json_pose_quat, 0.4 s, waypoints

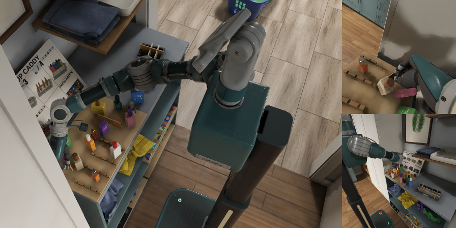R 542 165 74, -17 1 -99, 3 100 0, 0, tips 15 39 125, 23 55 125, 7 53 126, -10 40 61, -21 40 55. Base. Camera 42 571 1321, 15 -52 -84, -93 -36 6
{"arm": {"position": [0.542, 0.165, 0.074], "rotation": [0.087, -0.016, -0.996, -0.002], "gripper": 0.000, "thumb": [0.015, 0.039, 0.125], "index": [0.023, 0.055, 0.125], "middle": [0.007, 0.053, 0.126], "ring": [-0.010, 0.040, 0.061], "little": [-0.021, 0.040, 0.055]}, "base": [0.000, 0.000, 0.000]}

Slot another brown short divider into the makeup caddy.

{"arm": {"position": [0.543, 0.165, 0.078], "thumb": [0.016, 0.046, 0.123], "index": [0.023, 0.053, 0.125], "middle": [0.006, 0.049, 0.124], "ring": [-0.011, 0.041, 0.059], "little": [-0.021, 0.041, 0.053]}}
